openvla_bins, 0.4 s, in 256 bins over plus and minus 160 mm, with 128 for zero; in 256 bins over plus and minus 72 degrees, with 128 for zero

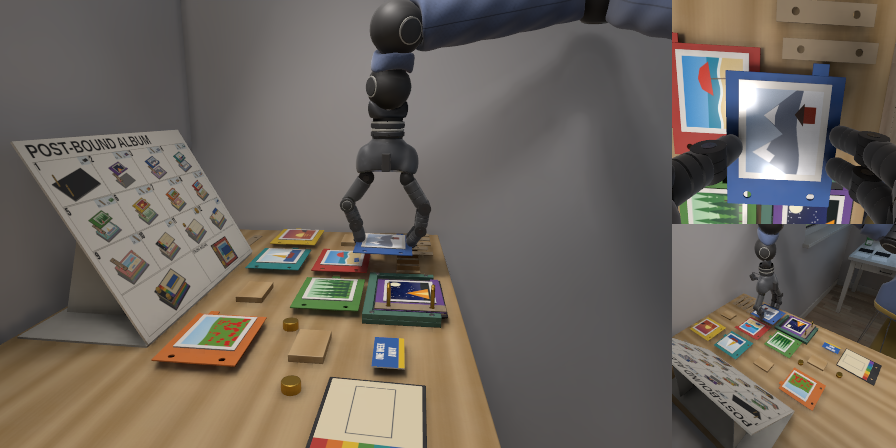R 92 18 861, 0 97 24, 99 3 -14, 75, tips 0 -48 176, 15 49 178, -15 49 177. Base. Camera 295, -1 -97 -23

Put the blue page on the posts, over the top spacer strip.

143 139 69 128 128 128 101 128 128 128 128 128 128 128 128 128 128 128 128
